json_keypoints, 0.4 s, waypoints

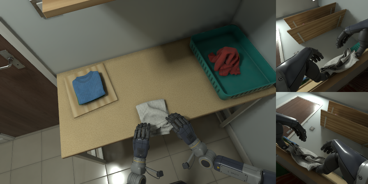R 537 -54 847, 84 39 -37, 34 16 93, 60, tips 15 10 124, 21 85 125, 4 84 125, -12 84 122, -27 85 109. L 534 66 844, 84 -39 -38, -34 16 -93, 53, tips 15 -13 124, 21 -81 125, 4 -81 125, -12 -81 122, -27 -83 109. Base. Camera 313 96 1687, 46 -4 -88, -25 -96 -9
{"right": {"points": [435.8, -101.0, 892.2, 523.1, -60.1, 810.3, 550.0, -47.2, 884.4], "thumb": [15.2, 9.7, 124.4], "index": [20.7, 84.8, 125.4], "middle": [4.0, 84.4, 125.3], "ring": [-12.0, 84.1, 121.9], "little": [-27.1, 84.7, 109.1]}, "left": {"points": [433.1, 112.8, 889.5, 521.8, 72.1, 810.5, 546.6, 60.6, 878.2], "thumb": [15.1, -12.6, 124.1], "index": [21.1, -80.6, 125.1], "middle": [3.7, -80.7, 125.1], "ring": [-12.3, -81.2, 121.8], "little": [-27.3, -82.9, 109.2]}, "base": [0.0, 0.0, 0.000]}

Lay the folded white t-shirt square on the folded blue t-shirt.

{"right": {"points": [439.7, -100.4, 889.6, 529.9, -58.1, 815.9, 551.0, -48.1, 873.8], "thumb": [15.2, 19.8, 123.8], "index": [20.7, 77.7, 125.2], "middle": [4.0, 78.7, 124.8], "ring": [-12.0, 76.8, 121.9], "little": [-27.1, 79.9, 108.9]}, "left": {"points": [437.5, 112.1, 888.0, 528.2, 70.4, 815.0, 548.8, 60.8, 871.2], "thumb": [15.6, -24.0, 123.3], "index": [21.1, -73.6, 124.7], "middle": [3.7, -75.7, 124.7], "ring": [-12.3, -73.6, 121.8], "little": [-27.3, -75.6, 109.1]}, "base": [0.1, 0.0, 0.000]}
